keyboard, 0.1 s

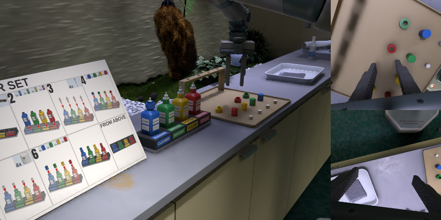R 666 149 1608, 0 100 0, -86 0 -52, 128. L 281 363 1413, 0 100 -1, 100 0 -5, 44. Base. Camera 458, 0 32 95, 100 -1 0

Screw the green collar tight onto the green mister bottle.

L> d13 f8 w18 q6
